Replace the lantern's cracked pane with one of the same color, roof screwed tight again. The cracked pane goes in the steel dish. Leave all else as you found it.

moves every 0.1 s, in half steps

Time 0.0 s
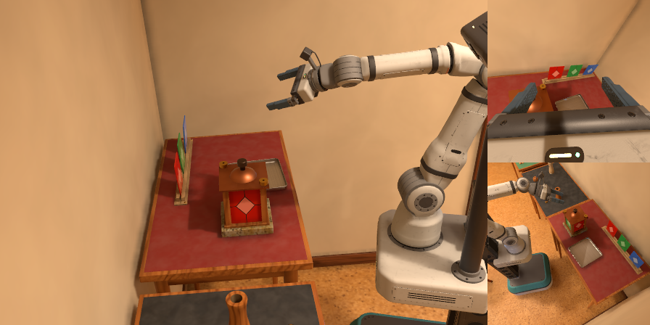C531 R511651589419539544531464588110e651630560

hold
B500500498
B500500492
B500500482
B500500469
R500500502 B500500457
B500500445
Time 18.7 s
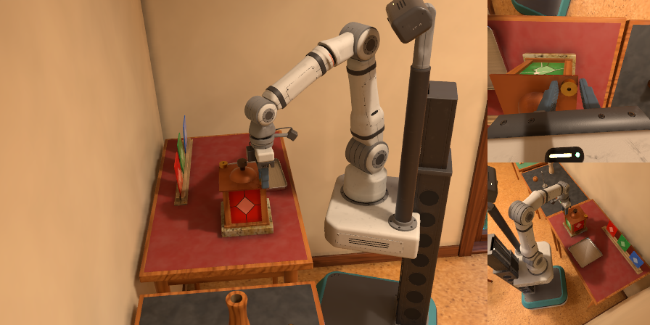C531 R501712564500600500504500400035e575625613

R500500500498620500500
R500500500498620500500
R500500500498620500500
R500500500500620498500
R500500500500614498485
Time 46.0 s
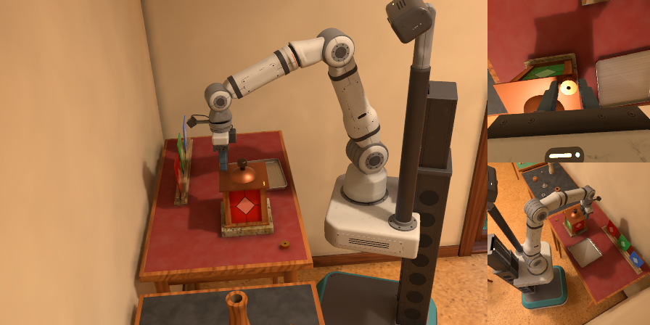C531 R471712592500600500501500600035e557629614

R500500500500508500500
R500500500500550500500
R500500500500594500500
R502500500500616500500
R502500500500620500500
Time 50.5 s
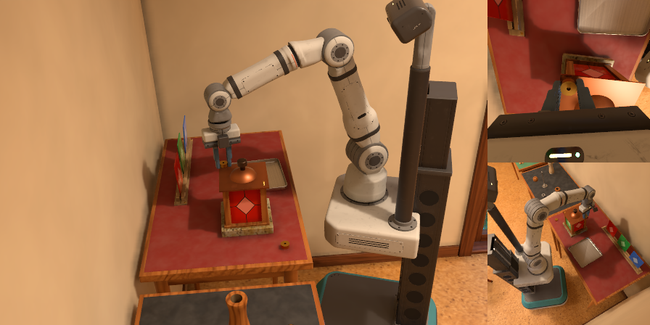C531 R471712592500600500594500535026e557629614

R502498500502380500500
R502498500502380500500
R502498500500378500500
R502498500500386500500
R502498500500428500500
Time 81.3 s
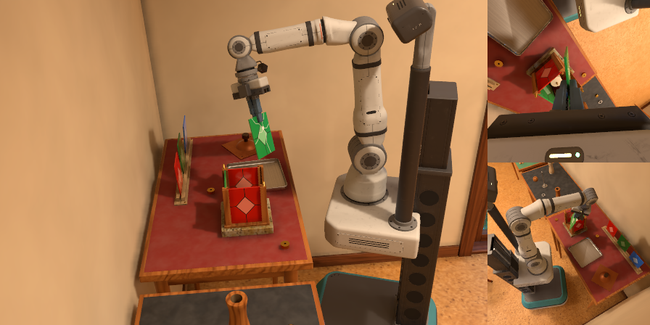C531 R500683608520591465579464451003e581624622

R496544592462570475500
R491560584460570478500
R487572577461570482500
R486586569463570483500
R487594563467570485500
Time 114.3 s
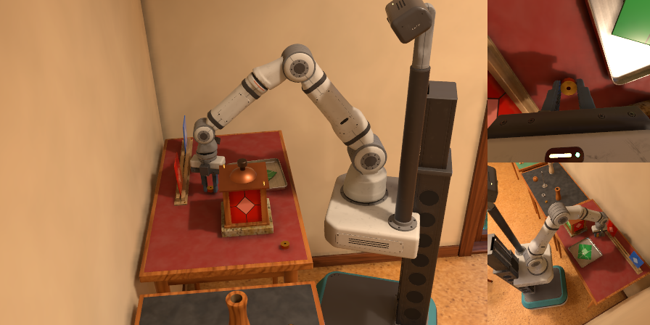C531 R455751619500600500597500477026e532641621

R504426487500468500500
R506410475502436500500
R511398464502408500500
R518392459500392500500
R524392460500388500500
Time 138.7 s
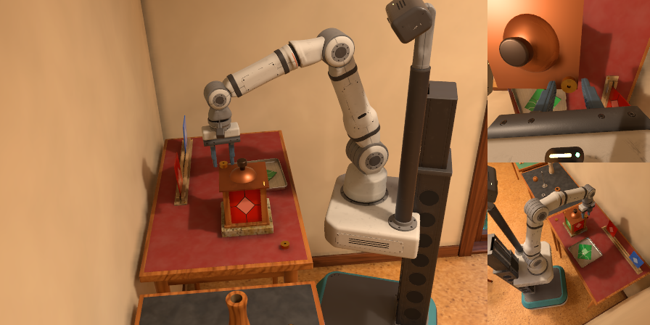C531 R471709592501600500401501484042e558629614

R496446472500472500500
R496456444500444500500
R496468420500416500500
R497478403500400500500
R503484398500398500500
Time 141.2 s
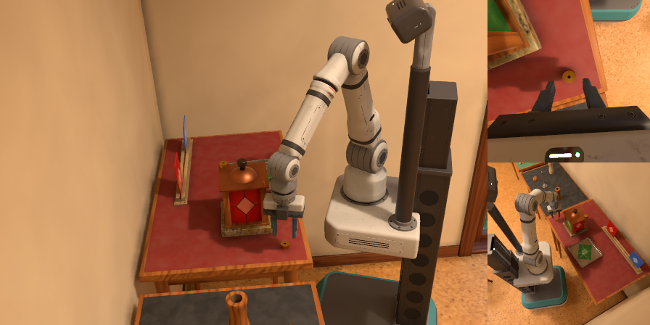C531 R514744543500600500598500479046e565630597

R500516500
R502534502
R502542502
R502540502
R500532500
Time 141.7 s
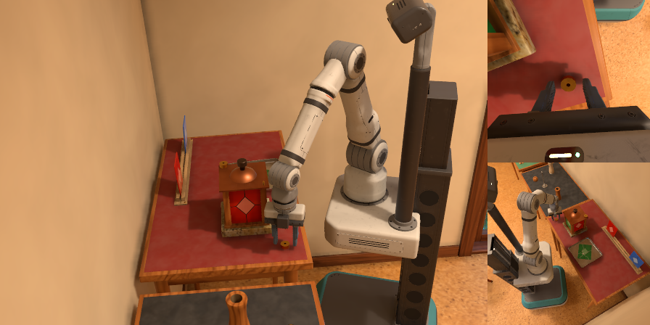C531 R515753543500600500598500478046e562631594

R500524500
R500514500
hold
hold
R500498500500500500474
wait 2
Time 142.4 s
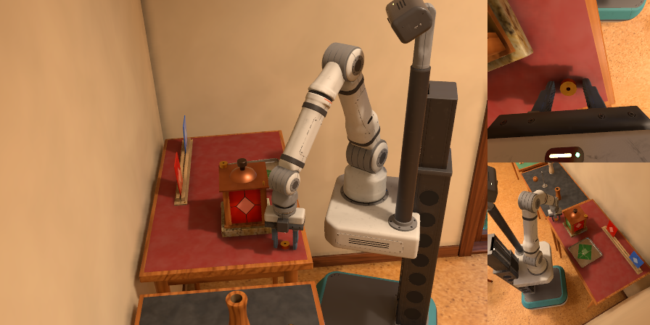C531 R515755543500600500598500478046e560632592

R500500500
hold
hold
hold
hold
R500482500
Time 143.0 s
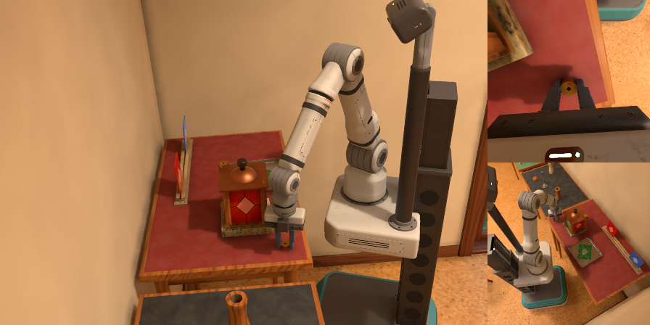C531 R515755543500600500598500478026e560632592

R500462500500498500500
R498440502500488500500
R496424503500472500500
R493400507500442500500
R492384515500412500500
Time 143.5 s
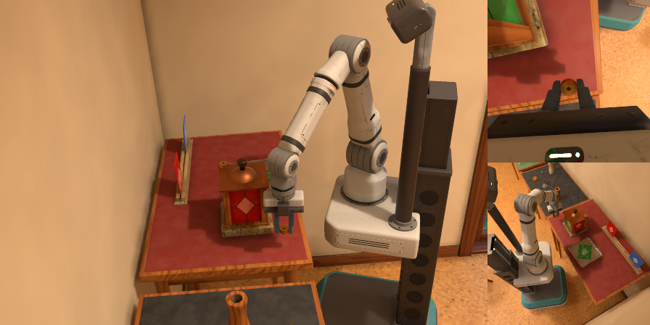C531 R514738543500600500600500501026e567628600

R491380524502398500500
R490388530502394500500
R487404534502394500500
R484422539502396500500
R476442542500398502500
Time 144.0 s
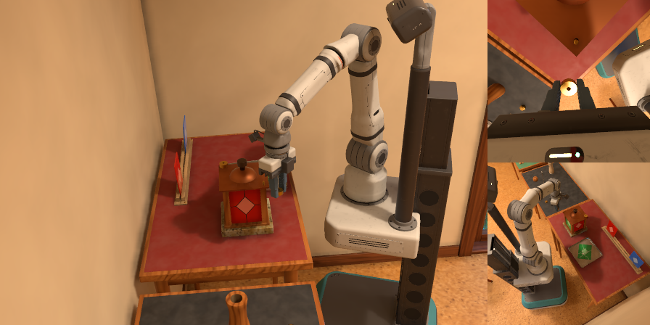C531 R511711551500600500558500582026e576625611

R468458543500400502500
R463468546502402500500
R462478544502406500500
R471498537502428500500
R484514525500452502500
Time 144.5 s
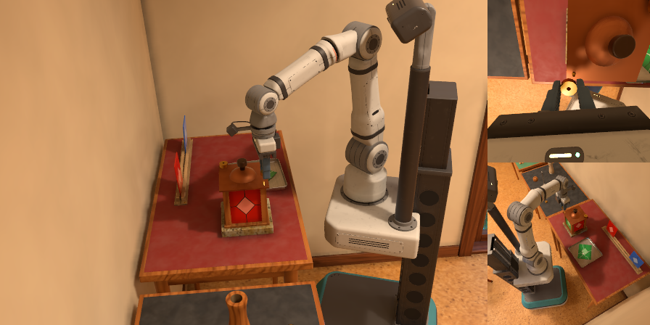C531 R502704563501600500479500598026e576625614

R492520511500476502500
R497514505
R500508502500498500500
hold
hold
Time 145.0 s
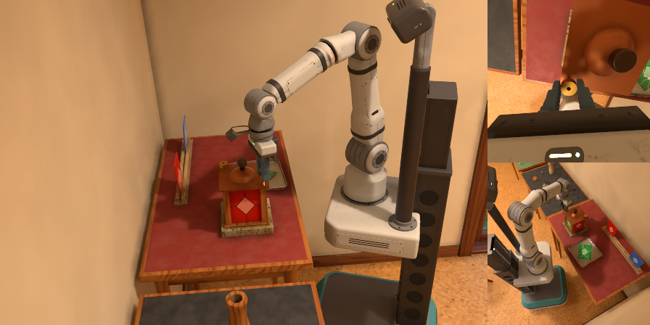C531 R501707564500600500468500595026e576625614

hold
R500500498
R500502498
R500506498
R500508500
R500510500
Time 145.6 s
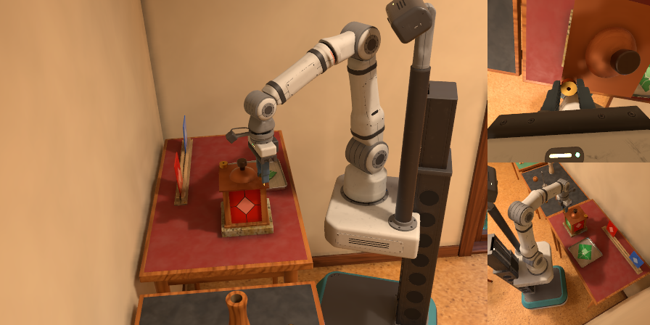C531 R501708564500600500468500595026e576625614

R500512500
R500512500
R500510500
R500510500
R500508500
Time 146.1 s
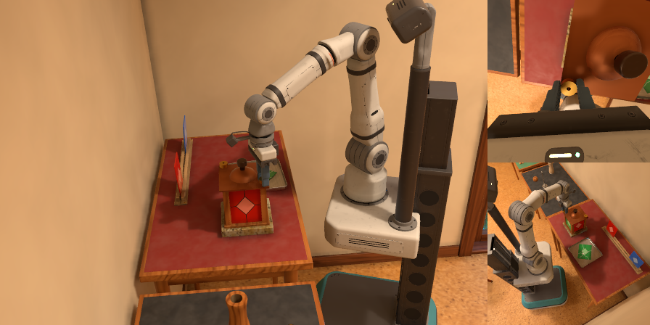C531 R501711564500600500468500595026e575625613

R500506500
hold
hold
R500502500500550500500
R500502500500598500500
R500502500498620500500
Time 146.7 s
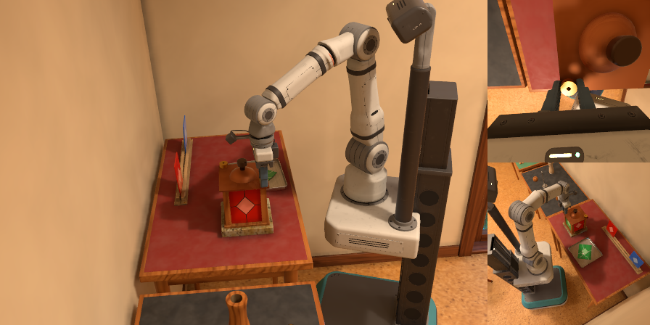C531 R501712564500600500501500600026e575625613

R500502500498622500500
R500502498498622498500
R500502498498622498500
R500502498498622500500
R500502498498622500500
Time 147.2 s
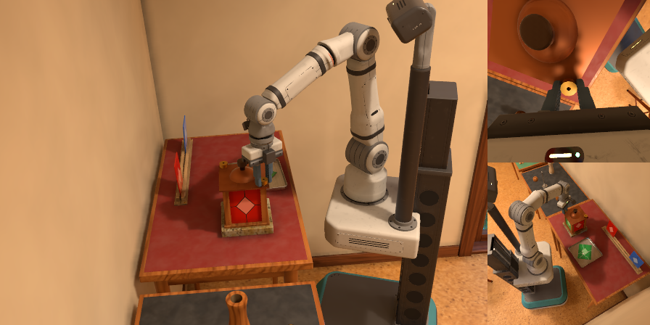C531 R501712564500600500590500544026e575625613

R500502498498622500500
R500502498498622500500
R500502498498622500500
R500502498498622500500
R500502498498622500500
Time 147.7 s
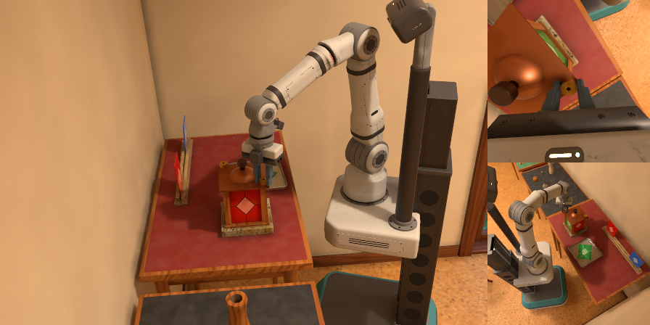C531 R501712564500600500579500439026e575625613

R500502498498622500500
R500502498498622498500
R500502498498622498500
R500502498498622500500
R500502498498622500500
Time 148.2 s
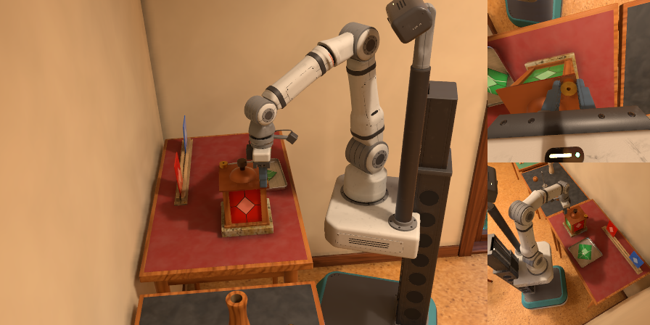C531 R501712564500600501481501402026e575625613

R500502498498622500500
R500502500498624500500
R500502500498622500500
R500502500498622500500
R500502500498622500500
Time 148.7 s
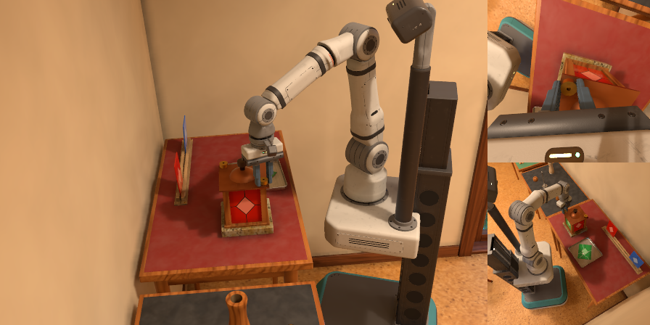C531 R501712564500600501404500473026e574625613

R500502500498622500500
R500502500498622500500
R500502500498614500500
R500502500500574500500
R500502500500530500500
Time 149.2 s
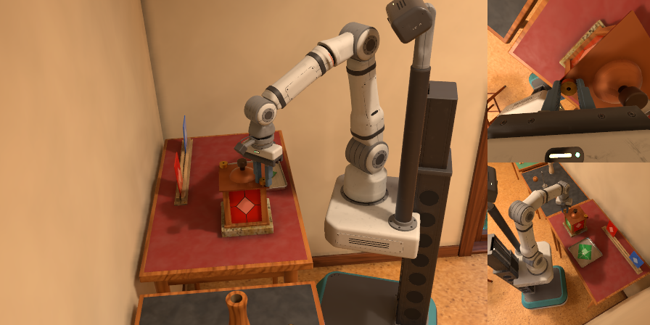C531 R501712564500600500423500564026e575625613

hold
hold
R500502500500500500510
R500502500500500500509
hold
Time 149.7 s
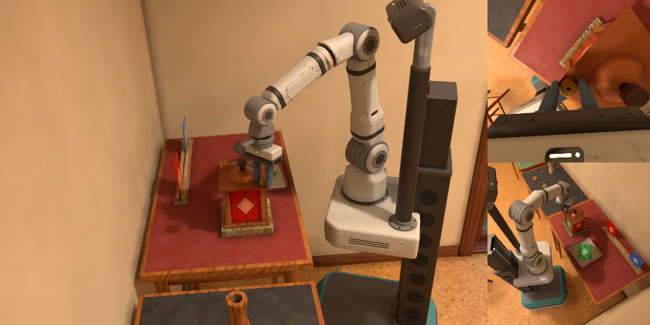C531 R501712564500600500425500566036e574625613

hold
R500500500500490500500
R500500500500450500500
R500500500500404500500
R500498500500382500500
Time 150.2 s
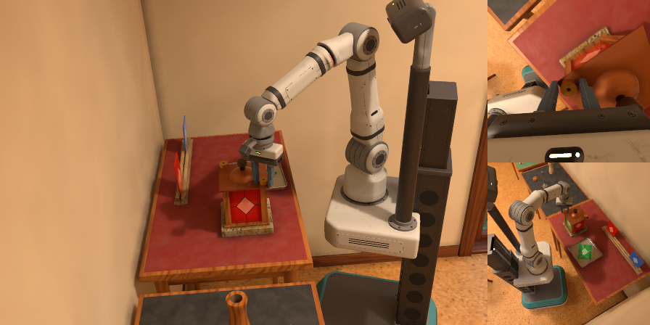C531 R501712564500600500407500536035e574625613

R500498500502378502500
R500500500502378502500
R502500500500376500500
R500500500500376500500
R500500500502378500500
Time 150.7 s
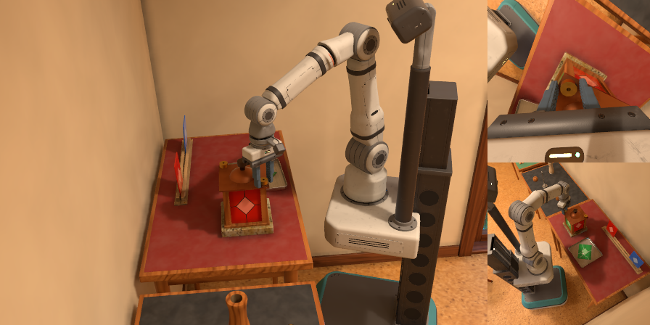C531 R501712564500600500427500432035e575625613

R500500500502378500500
R500500500500376500500
R500500502500376500500
R500500502502378500500
R500500500502378500500
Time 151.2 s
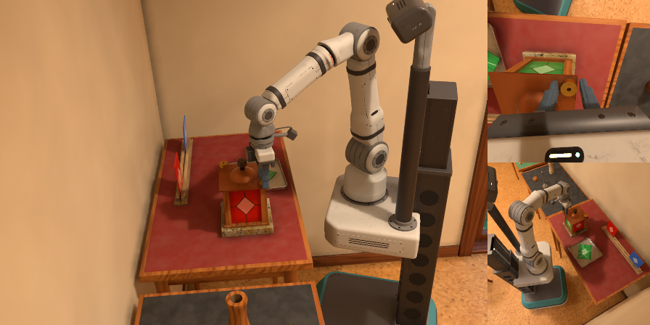C531 R501712564500600500529500404035e575625613

R500500500500376500500
R502500500500376500500
R502500500500378502500
R500500500502378502500
R500498500502376502500
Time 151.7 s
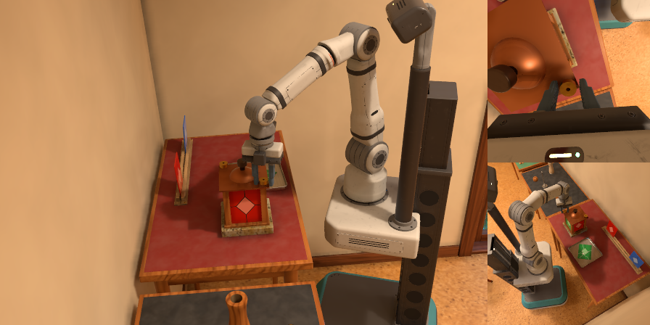C531 R501712564500600500599500485035e575625613

R500498500500376500500
R500500500500378500500
R500500502502378500500
R500500500502384500485
R500500500500426500500
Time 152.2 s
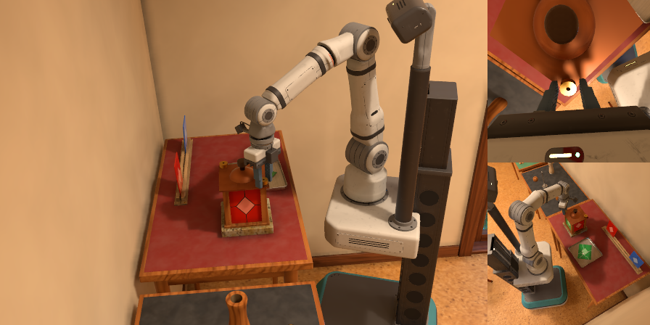C531 R501712564500600500558499582035e575625613

R500500500500472500500
hold
hold
hold
R502500502500508500500
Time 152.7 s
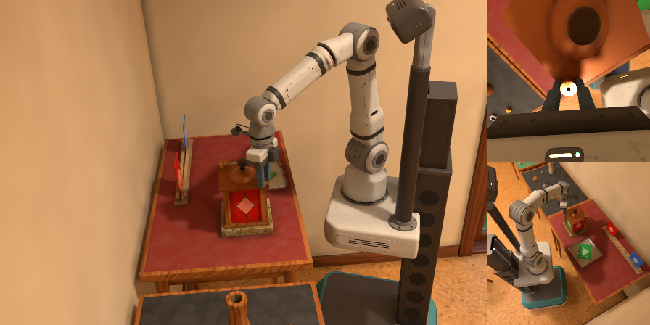C531 R501712564500600500548500588026e575625613

R502500502500550500500
R502500502500596500500
R502500502498620500500
R502500502498624500500
R502500502498624500500
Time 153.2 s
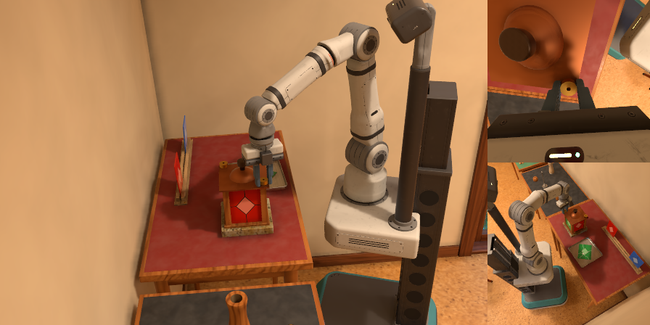C531 R501712564500600500598500518026e575625613

R502500502500624500500
R502500502500626500500
R502500502498626500500
R502500502498624500500
R502500502498624498500
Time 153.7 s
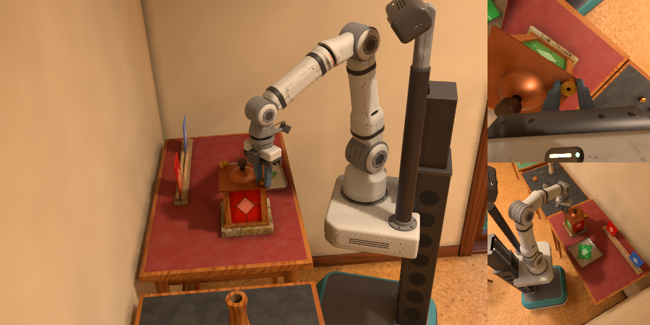C531 R501712564499600500559500419026e575625613

R502500502498624498500
R502500502498626498500
R502500502498626498500
R502500500498624498500
R502500500498624500500
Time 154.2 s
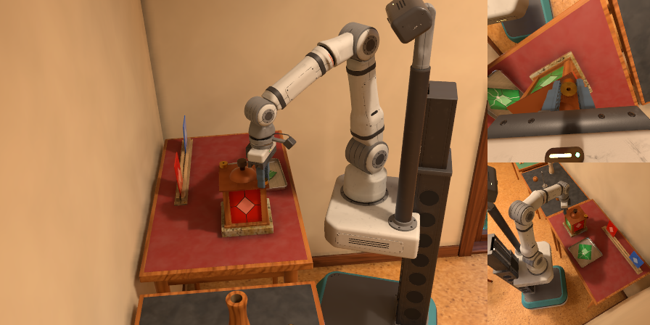C531 R501712564500600500452500412026e575625613

R502500500498624500500
R502500500498626500500
R502500500498626500500
R502500500498624500500
R502500500498624500500
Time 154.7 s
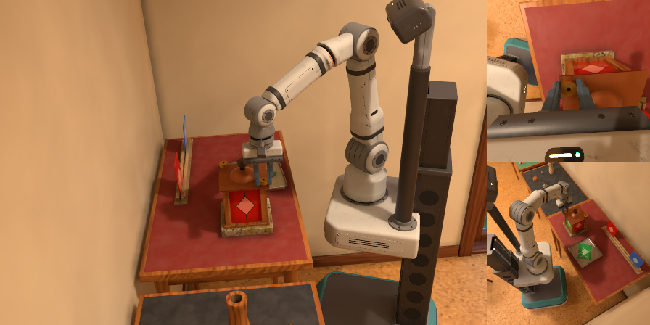C531 R501712564500600501400500505026e574625613

R502500500498624500500
R502500500498616500500
R502500500498576500500
hold
R502500500500506500500
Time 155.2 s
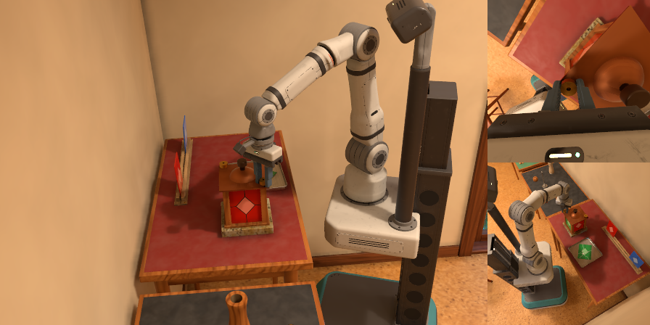C531 R501712564500600500425500566026e575625613

hold
hold
R502500500500500500510
hold
hold
hold
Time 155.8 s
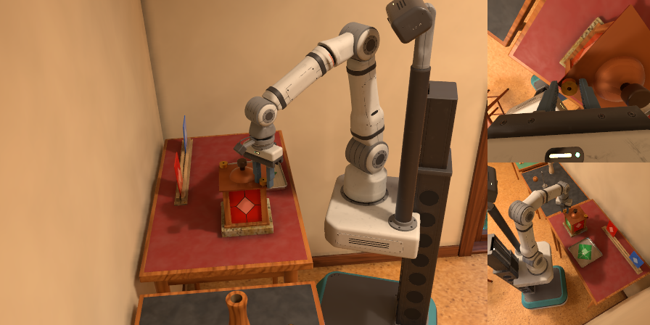C531 R502713564500600500425500566036e575625613

R500500500500492500500
R500500500500450500500
R500500500500406500500
R500500500500382500500
R500498500500378500500
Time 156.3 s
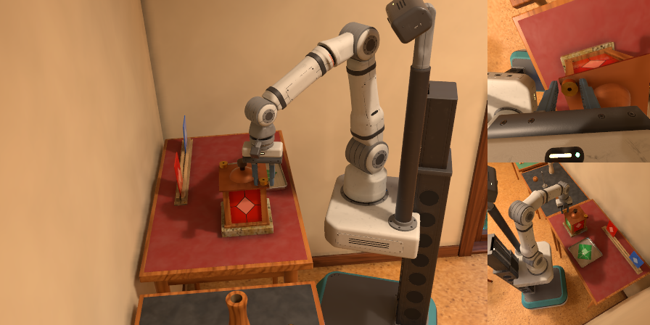C531 R502713564500600500400500504036e575625613

R500498500500378500500
R500500500502378502500
R500500500502376502500
R500500500500376500500
R498500502500376500500
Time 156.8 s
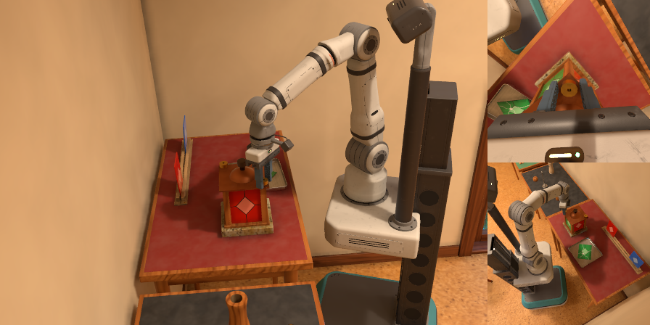C531 R501713564500600500453500412036e575625613

R500500502502378500500
R500498500502378500500
R500500498502376500500
R500500500500376500500
R500500500500378500500
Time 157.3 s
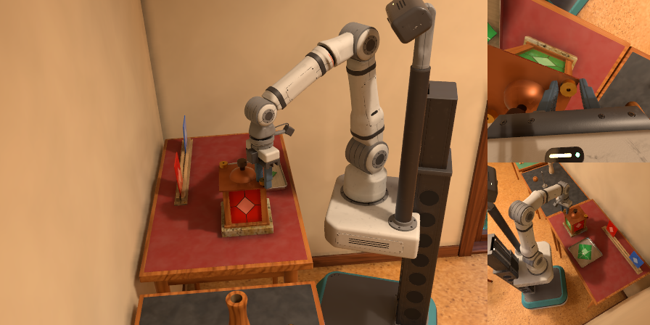C531 R501712564500600500560500420036e575625613

R500500500500378500500
R500500500502376502500
R500500500502376502500
R502498500500378500500
R500500500500378500500
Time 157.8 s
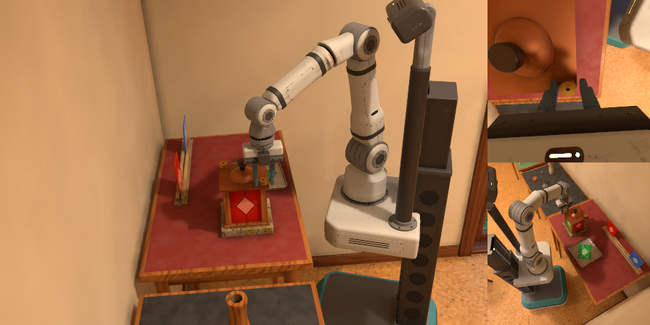C531 R502712564500600500598500518036e575625613

R500500500500376500500
R500500500502376502500
R500500500502386502485
R500500500500428500500
R500498502500472500500
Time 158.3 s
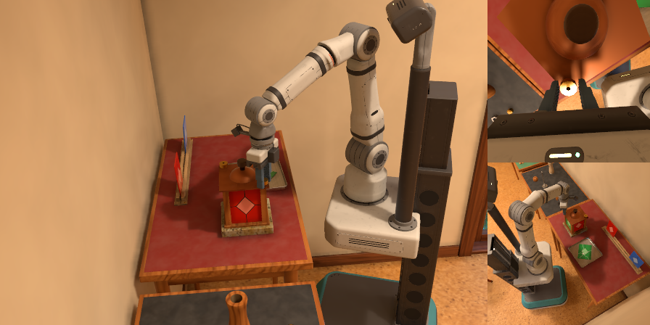C531 R501713564500600500548500588028e575625613

hold
hold
hold
R500500502500508500494
R500500502500550500500
R500500502500596500500
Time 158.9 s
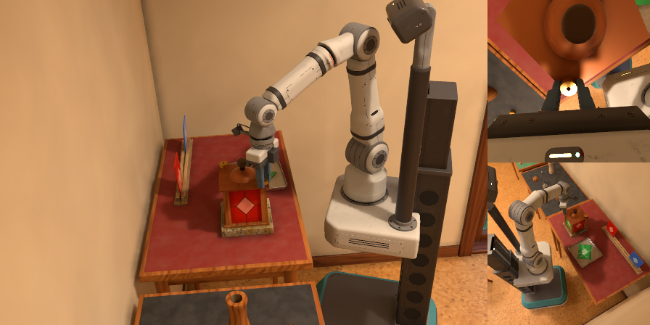C531 R501713564500600500559500581026e575625613

R500500502498620500500
R500500502498626500500
R500500502498626500500
R502500502498626498500
R502500502498626498500
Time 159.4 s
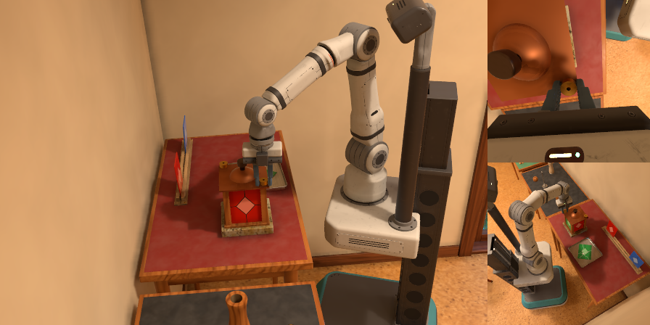C531 R501713564500600500599500484026e575625613

R502500502500626498500
R502500502500624498500
R502500502500624498500
R502500502500626498500
R504500501498626498500
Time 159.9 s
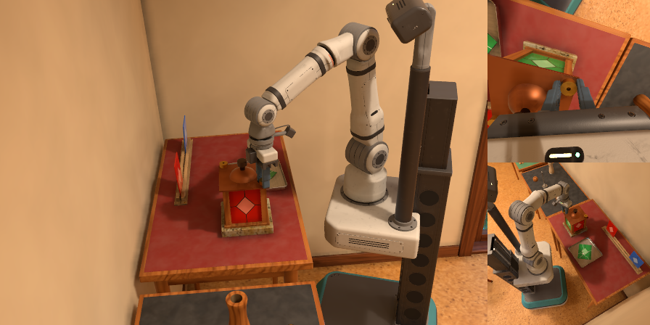C531 R501713564500600500529500404026e574625613

R504500501498626500500
R504500501498626500500
R504500499498626498500
R504500499498624498500
R502500500498624498500
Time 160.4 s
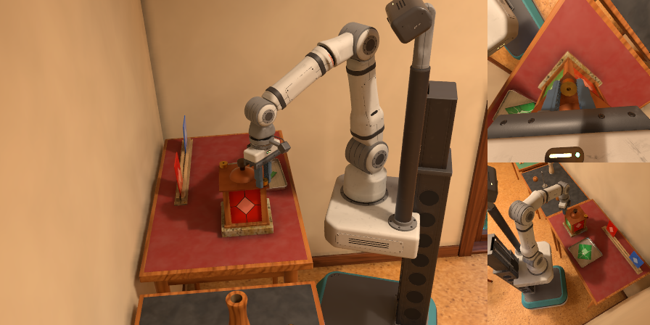C531 R501713564500600500426500433026e575625613

R502500500498626500500
R502500500498626500500
R502500500498624500500
R502500500498624500500
R502500500498616500500
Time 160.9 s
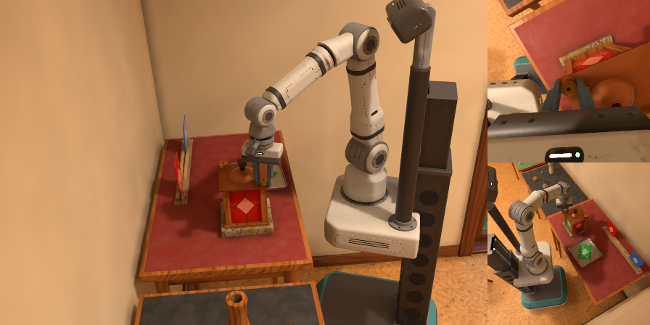C531 R501713564500600500408500538026e575625613

R502500500500574500500
R502500500500528500500
hold
hold
R502500500500500500510
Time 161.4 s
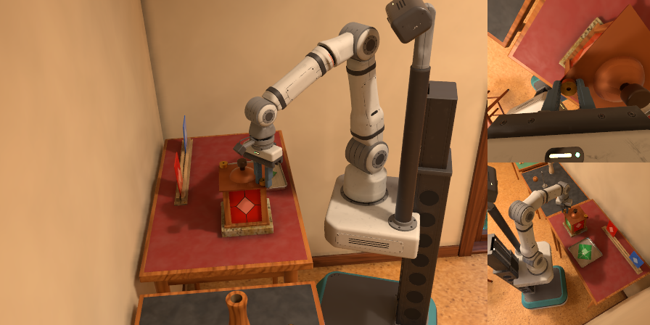C531 R501713564500600500425500566026e575625613

R502500500500500500509
hold
R500500500500498500500
R498500500500490500500
R500498500500450500500
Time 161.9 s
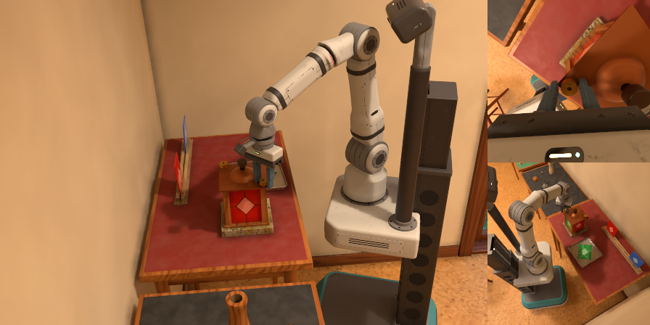C531 R502713564500600500424500564035e575625613

R500498500500406500500
R500500500500382500500
R500500500502376500500
R500500500502376500500
R500500500500378500500
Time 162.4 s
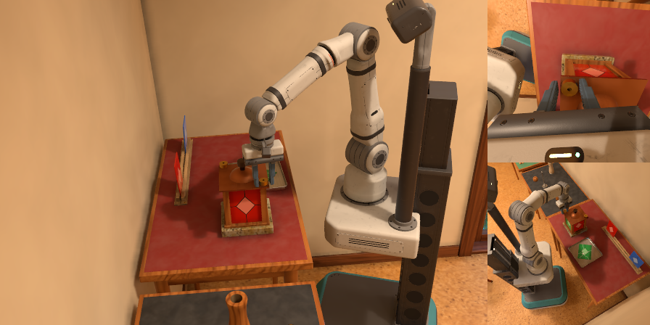C531 R502713564500600500405500470035e575625613

R500500500500378500500
R500500500500376500500
R500500500502376502500
R500500500502378502500
R500498500500378500500
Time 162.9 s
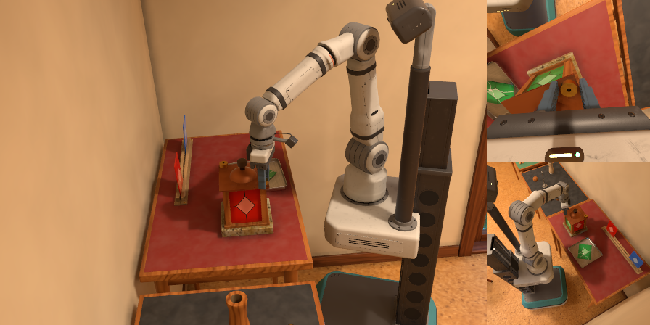C531 R502713564500600500485500401035e575625613

R500498500500376500500
R500500500502376500500
R500500500502378500500
R500500500502378500500
R500500502500376500500
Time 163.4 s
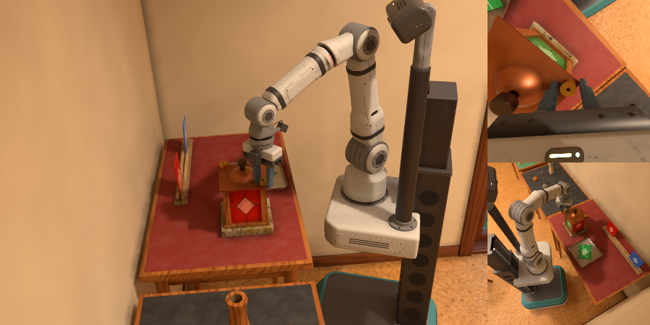C531 R501713564500600500582500443035e575625613

R500500500500376500500
R500500500500378502500
R500500500502378502500
R502500500502376500500
R500500500500376500500
